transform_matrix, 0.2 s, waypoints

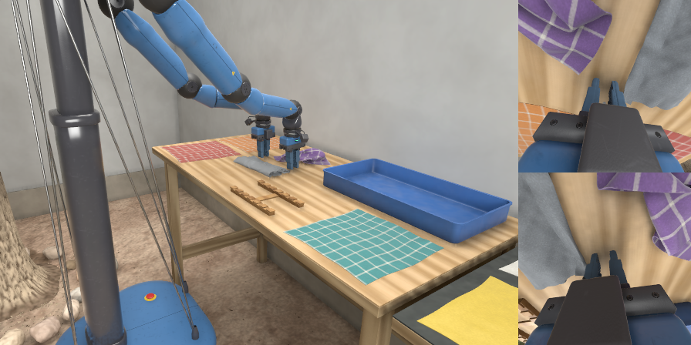R 635 -66 16, 6 -1 -100, 100 7 6, 20. L 623 129 16, 3 -1 -100, -100 -7 -3, 20. Base. Camera -263 -1201 478, 52 79 -32, 84 -54 1
right matrix: -0.069 0.996 0.063 0.635 0.997 0.070 -0.015 -0.066 -0.019 0.062 -0.998 0.016; gripper: 0.020
left matrix: 0.069 -0.997 0.028 0.623 -0.998 -0.069 -0.012 0.129 0.014 -0.027 -1.000 0.016; gripper: 0.020
base: 0.000 0.000 0.000

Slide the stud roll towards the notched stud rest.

right matrix: -0.069 0.995 0.073 0.635 0.997 0.070 -0.016 -0.066 -0.021 0.071 -0.997 0.018
left matrix: 0.069 -0.997 0.030 0.622 -0.998 -0.069 -0.011 0.128 0.013 -0.029 -0.999 0.018
